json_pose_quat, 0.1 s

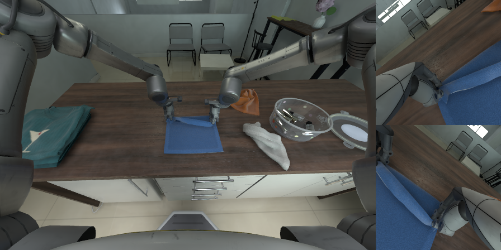R 602 -135 880, -23 2 -97, 97 6 -22, 0, tips 16 36 134, 24 50 134, 8 52 135, -11 51 131. L 620 95 879, -22 -4 -98, -98 0 22, 0, tips 19 -50 131, 25 -64 136, 5 -61 135, -11 -55 131. Base. Head 0 49. Camera 134 0 1379, 66 0 -75, 0 -100 0
{"right": {"position": [0.602, -0.135, 0.880], "rotation": [0.088, -0.680, -0.724, 0.072], "gripper": 0.000, "thumb": [0.016, 0.036, 0.134], "index": [0.024, 0.050, 0.134], "middle": [0.008, 0.052, 0.135], "ring": [-0.011, 0.051, 0.131]}, "left": {"position": [0.620, 0.095, 0.879], "rotation": [0.090, 0.703, -0.702, -0.065], "gripper": 0.000, "thumb": [0.019, -0.050, 0.131], "index": [0.025, -0.064, 0.136], "middle": [0.005, -0.061, 0.135], "ring": [-0.011, -0.055, 0.131]}, "base": [0.000, 0.000, 0.000], "head": [0.001, 0.849]}

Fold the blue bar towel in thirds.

{"right": {"position": [0.602, -0.135, 0.879], "rotation": [0.088, -0.680, -0.724, 0.073], "thumb": [0.021, 0.076, 0.114], "index": [0.018, 0.029, 0.123], "middle": [0.005, 0.039, 0.128]}, "left": {"position": [0.620, 0.096, 0.878], "rotation": [0.090, 0.704, -0.702, -0.065], "thumb": [0.022, -0.079, 0.114], "index": [0.020, -0.037, 0.124], "middle": [0.006, -0.048, 0.129]}, "head": [0.002, 0.849]}
